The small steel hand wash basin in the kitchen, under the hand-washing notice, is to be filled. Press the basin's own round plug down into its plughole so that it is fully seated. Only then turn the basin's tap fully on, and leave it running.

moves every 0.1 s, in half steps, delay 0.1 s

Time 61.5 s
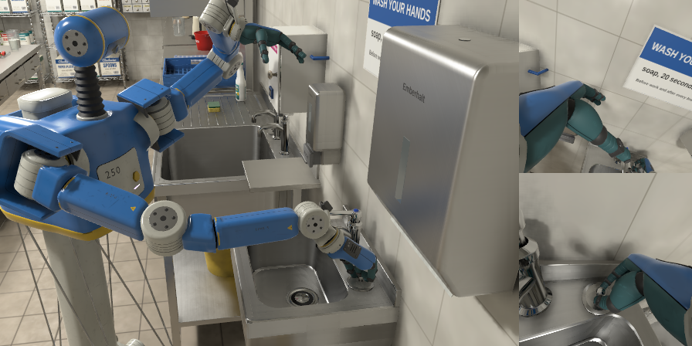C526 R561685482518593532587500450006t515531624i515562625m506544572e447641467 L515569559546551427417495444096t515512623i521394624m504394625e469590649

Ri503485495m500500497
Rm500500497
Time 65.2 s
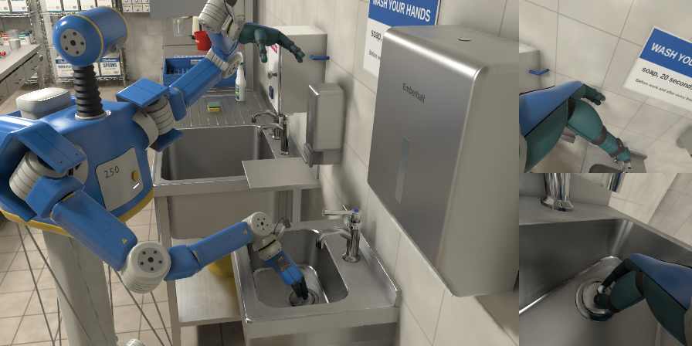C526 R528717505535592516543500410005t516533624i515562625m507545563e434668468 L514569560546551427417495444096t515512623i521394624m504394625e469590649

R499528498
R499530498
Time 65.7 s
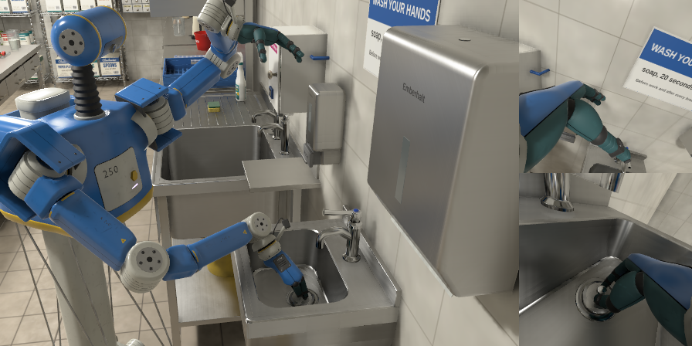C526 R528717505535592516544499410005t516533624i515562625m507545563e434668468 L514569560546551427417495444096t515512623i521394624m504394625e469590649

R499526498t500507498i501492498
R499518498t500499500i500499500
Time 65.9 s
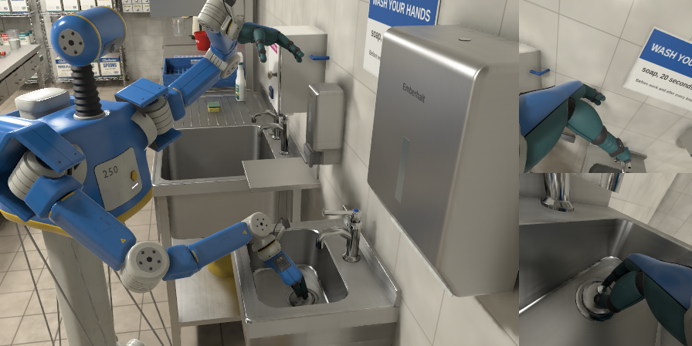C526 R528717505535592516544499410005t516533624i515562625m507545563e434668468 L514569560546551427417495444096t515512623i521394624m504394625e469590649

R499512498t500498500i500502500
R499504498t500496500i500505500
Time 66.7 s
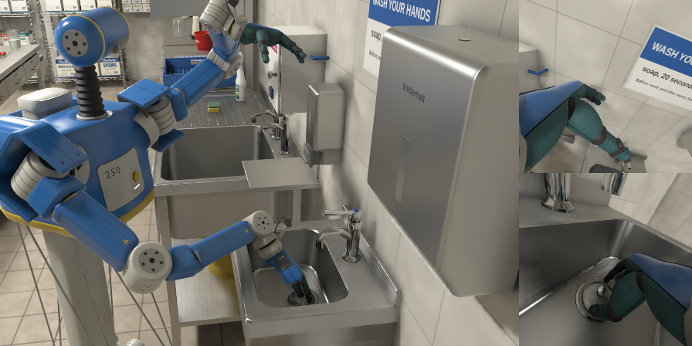C526 R528716505534593516543500410036t515511624i515583625m507542571e434668468 L516569560546551427417495444096t515512623i521394624m504394625e469590649

R497466499t500506501
R497458499t500504500i500496500m500501502
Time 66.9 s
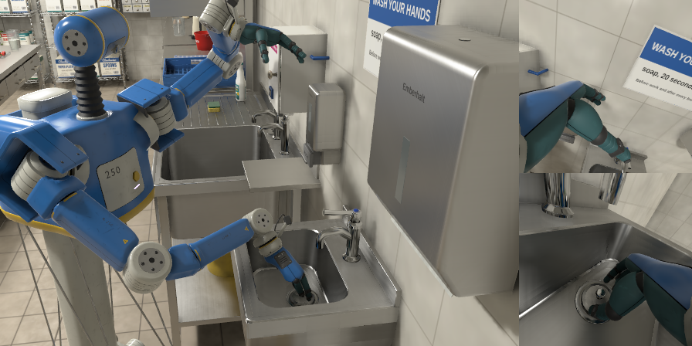C526 R528714505534593516543500410032t515514624i515580625m507543573e434668468 L515569559546551427417495444096t515512623i521394624m504394625e469590649

R496458498
R497466499
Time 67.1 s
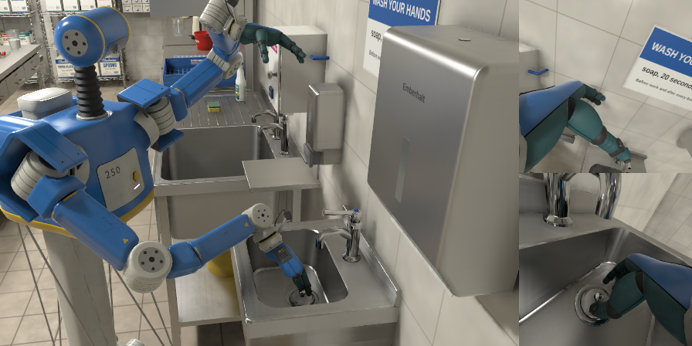C526 R528711505534593516543500410029t515516625i515578626m507543574e435667467 L515569559546551427417495444096t515512623i521394624m504394625e469590649

R497480499
hold
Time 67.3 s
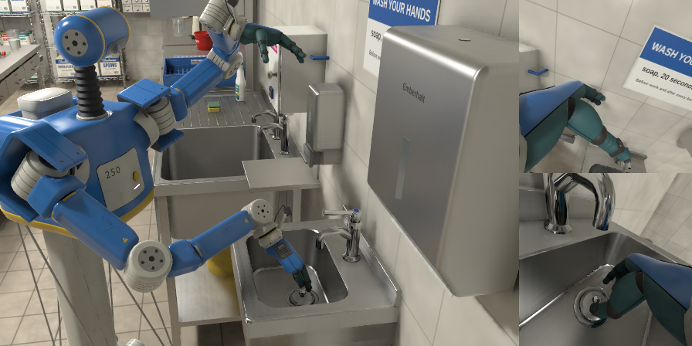C526 R528707505534593516543500410028t515517624i515577625m507544574e435666466 L515569559546551427417495444096t515512623i521394624m504394625e469590649

R497496499
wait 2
R482478504t500510500i500489500e501492490
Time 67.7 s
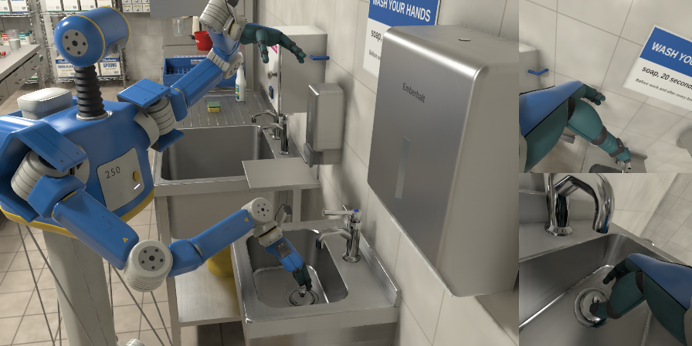C526 R528706505534593516543500410028t515517624i515577625m507544574e435665466 L515569559546551427417495444096t515512623i521394624m504394625e469590649

R467454511e502488485
R461426517t500510500i500489500e505484485
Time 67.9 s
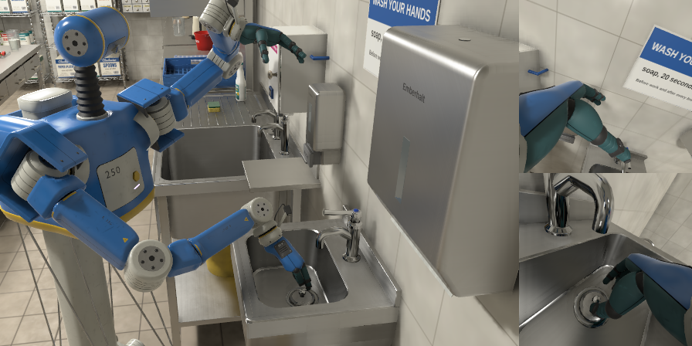C526 R527705505534593516543500410026t515518624i515576625m507544574e435665466 L515569559546551427417495444096t515512623i521394624m504394625e469590649

R463410521t500510500i500488500e509480492
R469398526501496494500t500510500i501490500e512474493
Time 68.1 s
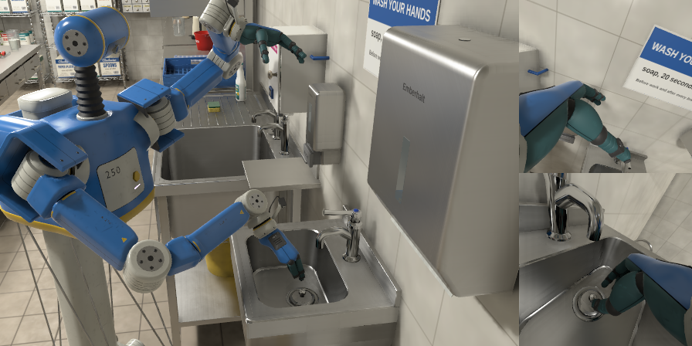C526 R523699507534593516543500410015t515526624i515567625m507544574e436664464 L515569559546551427417495444096t515512623i521394624m504394625e469590649

R478394525505494490500t500509500i500495500e514472492
R487394525507494489500t500504500i500496500e517468497
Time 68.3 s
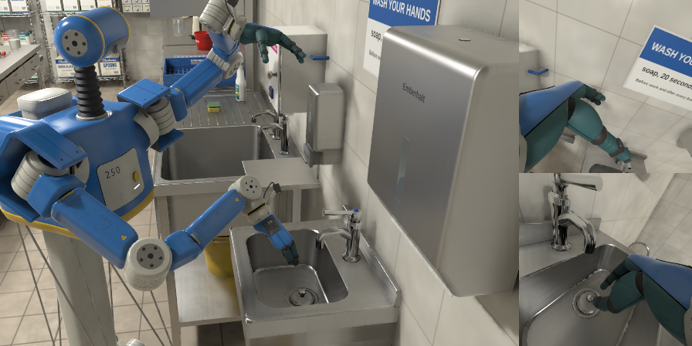C526 R520689509535592517544500410006t515531625i515560626m507544574e437661463 L515569559546551427417495444096t515512623i521394624m504394625e469590649

R493392523506494491500t500500499i500498500e521464503
R501394525505492490500t500505498i501492498m500500499e524460509
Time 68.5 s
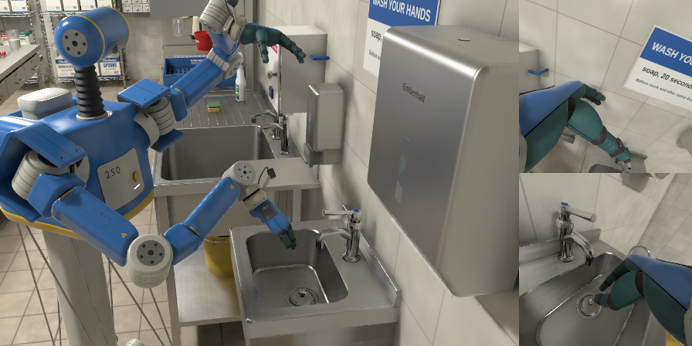C526 R519678512539590520546500411001t515535624i516559626m507544574e438658462 L515569560546551427417495444096t515512623i521394624m504394625e469590649

R513398525505492490500t500503499i500497499m499500500e526458512
R535410523507492489500t501507499i501494498m500500498e531442512
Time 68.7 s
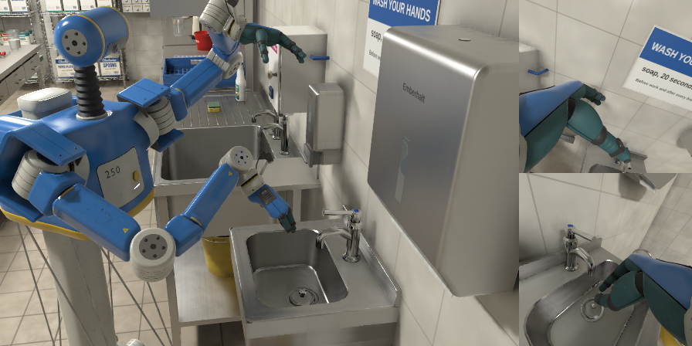C526 R519668515541588523548500412000t515536624i516556625m507544574e441654463 L515569559546551427417495444096t515512623i521394624m504394625e469590649

R559424520507492489500t501509497i501493497m500500497e531432512
R579450514505494490500e527430514
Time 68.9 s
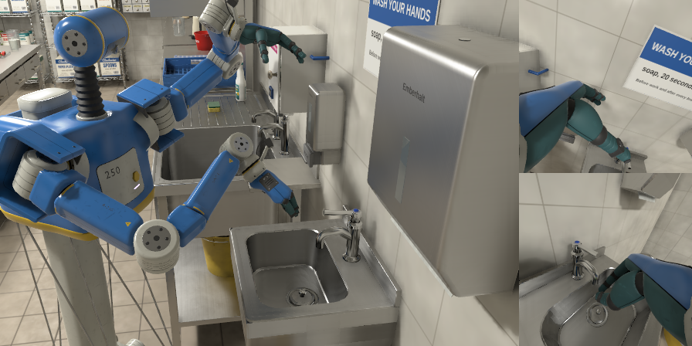C526 R522658518543586526551500414000t515539623i517553624m506544574e443649464 L515569560546551427417495444096t515512623i521394624m504394625e469590648

R586476510505494490500t499497501i499505501m500500502e523442518
R573494504i499505502m500500502e517462520
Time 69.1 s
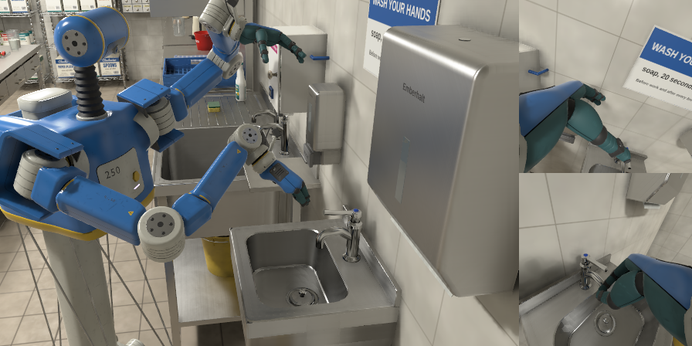C526 R530653519546584528553500415000t516541623i517552624m506544571e446642465 L515569559546551427417495444096t515512623i521394624m504394625e469590649

R552500501503498493500m500500502
R525500499t500498501m500500501
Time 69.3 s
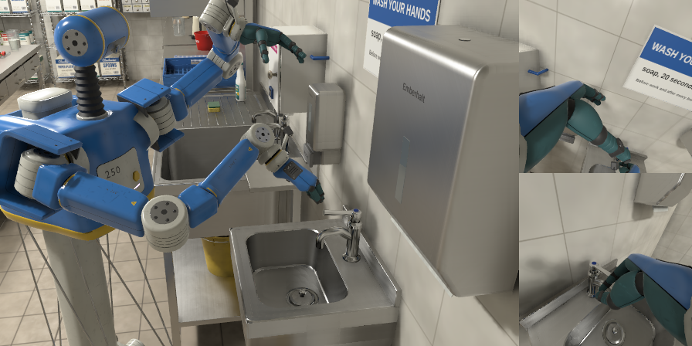C526 R539652520547583530554500416000t515539623i516555625m506544573e448637467 L515569560546551427417495444096t515512623i521394624m504394625e469590649

hold
R496498498
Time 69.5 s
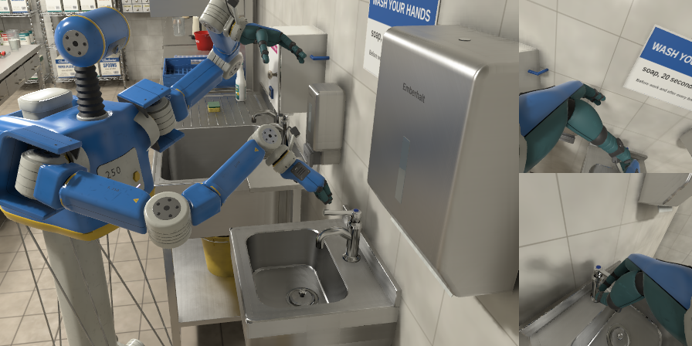C526 R543652520548582531554500416000t515538624i516557626m506544574e449637469 L516569560546551427417495444096t515512623i521394624m504394625e469590648

hold
hold
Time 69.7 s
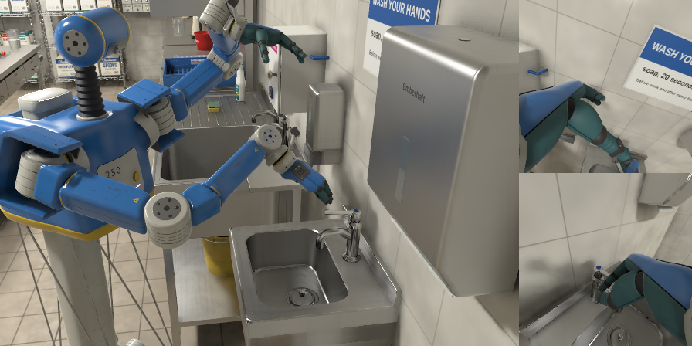C526 R543652520549582531554499416000t515537624i516557626m506544574e449637469 L515569560546551427417495444096t515512623i521394624m504394625e469590648

hold
R501504483
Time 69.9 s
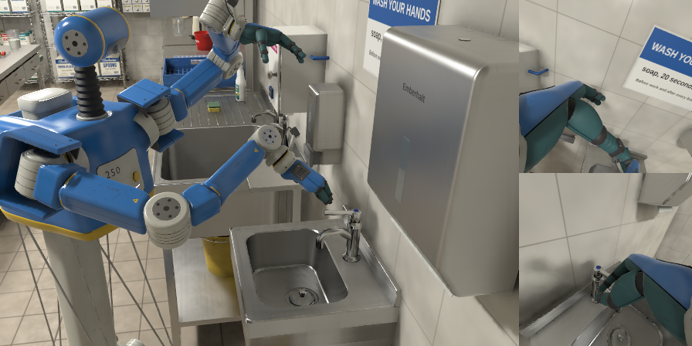C526 R543652520549582531554499416000t515537624i516557626m506544574e449637469 L515569559546551427417495444096t515512623i521394624m504394625e469590648

R502508466501498502500
R504510453
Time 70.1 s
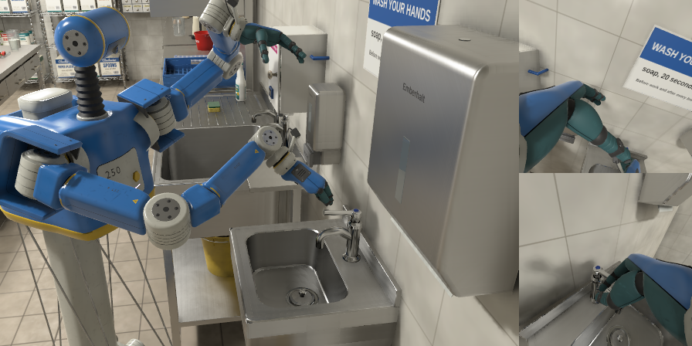C526 R543653518549582531554499416000t515537624i516557626m506544574e449637468 L515569560546551427417495444096t515512623i521394624m504394625e469590648

R503506451502494499500
R502504450502486496500
